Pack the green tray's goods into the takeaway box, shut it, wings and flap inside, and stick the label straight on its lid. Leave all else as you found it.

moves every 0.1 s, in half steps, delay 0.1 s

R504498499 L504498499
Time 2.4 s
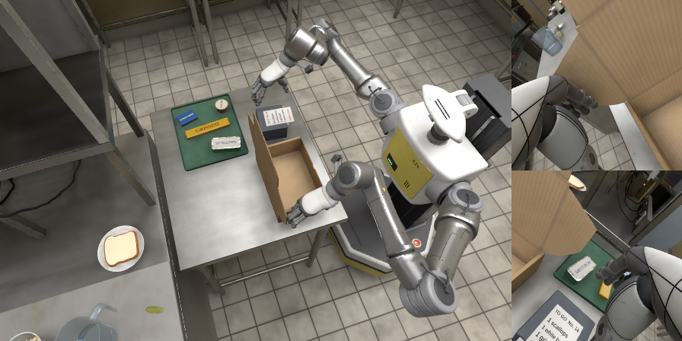C562 R502746462501600500406500465103t509490633i525612635m507613635r489613631e557743539 L529755350500600500594500535104t509510633i525388635m506387635r489387631e596726283

R504496499
R502490499e495496497 L502492499e498496501
R502484499e495488497 L502484499e498488501
R504478499e498480499 L502478499e498482501
R504472499e498474499 L504472499e498476499
R504464499e495468497 L503466497e498468499
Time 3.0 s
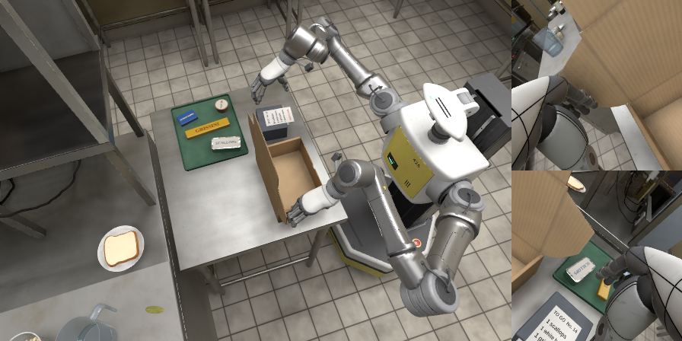C562 R502743462501600500406501465103t509490633i525612635m507613635r489613631e557741539 L529752350500600500594500535104t509510633i525388635m506387635r489387631e596723283

R504458499e495462497 L503458497e498462501
R504452499e495460495 L502454499e498458501
R502446499e492456494 L502446499e499454502
R502444499e490456493 L502444499e499452502
R504448499e492456494 L504448499e498456501
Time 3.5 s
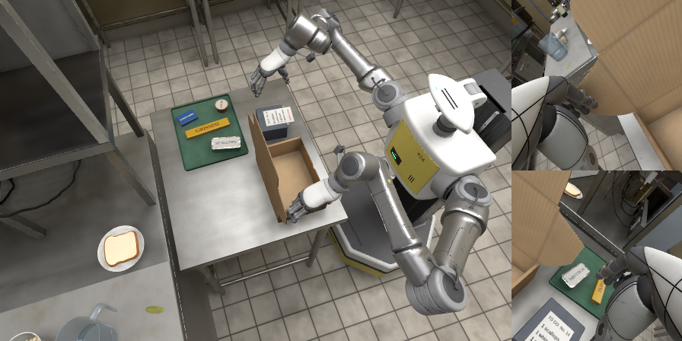C562 R503733462501600500406500465103t509490633i525612635m507613635r489613631e556730539 L529743350500600500594500535104t509510633i525388635m506387635r489387631e596713283

R504450499e495456497 L504450499e498456501
R504450499e495456497 L504452499e498456501
R502450499e495456497 L502452499e498456501
R501454498e495458497 L504454499e498458501
R503456497e498458499 L504456499e498460501
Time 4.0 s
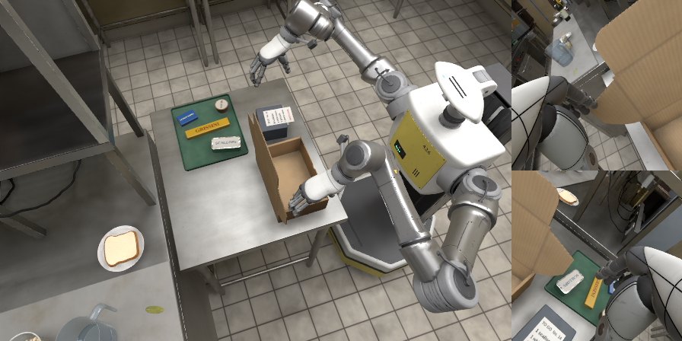C562 R503719462501600500406501465103t509490633i525612635m507613635r489613631e556718538 L529729350500600500594500535104t509510633i525388635m506387635r489387631e596701283

R504456499e495460497 L504456499e500460500
R504456499e495462497 L502458499e498460501
R504456499e495462497 L501458498e498460501
R504458499e496460499 L503458497e498462499
R504454499e495458497 L504454499e498458501
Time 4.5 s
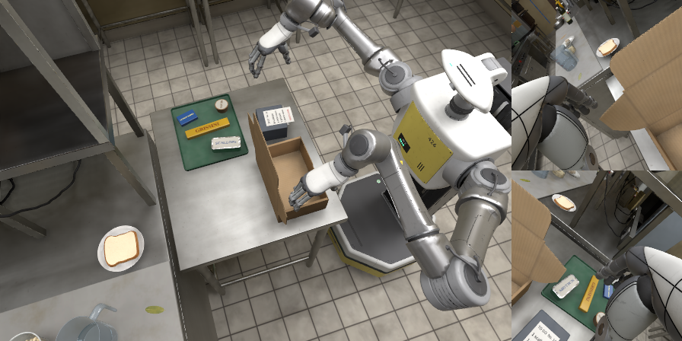C562 R502708462501600500406501465103t509490633i525612635m507613635r489613631e556707538 L529718350500600500594500535104t509510633i525388635m506387635r489387631e597689284

R504454499e495458497 L504454499e498458501
R504456499e495460497 L504456499e498460501
R502456499e495460497 L504458499e498460501
R502452499e495458495 L502454499e498458501
R504452499e495458497 L502454499e498458501
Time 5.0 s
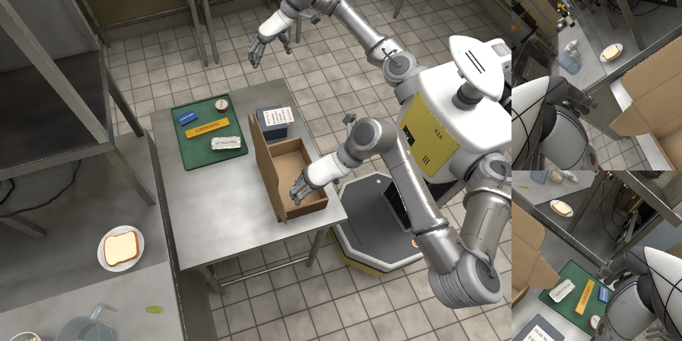C562 R502697462501600500406501465103t509490633i525612635m507613635r489613631e556696538 L529707350500600500594500535104t509510633i525388635m506387635r489387631e597678283

R504456499e495460497 L504454499e498460501
R504458499e495460497 L504456499e498462501
R504458499e495462497 L503458497e498462501
R504456499e495462497 L504458499e498462499
R503454497e495458497 L504456499e498458501
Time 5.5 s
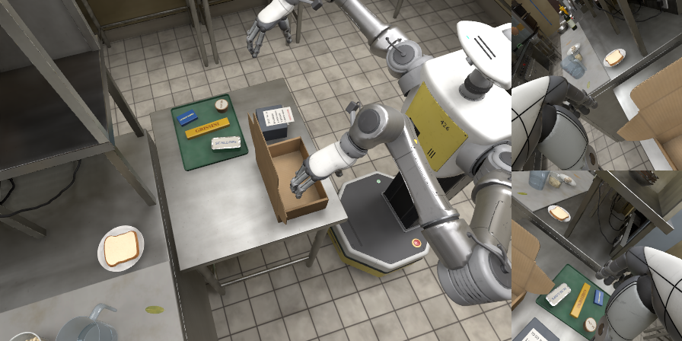C562 R502686462501600500406501465103t509490633i525612635m507613635r489613631e556685538 L529695350500600500594500535104t509510633i525388635m506387635r489387631e597667284

R503456497e495458497 L504456499e498460501
R504454499e495460495 L503454497e498460501
R504456499e495462497 L504456499e498462501
R504458499e495462497 L504460499e498462501
R504458499e495462497 L504460499e498462501
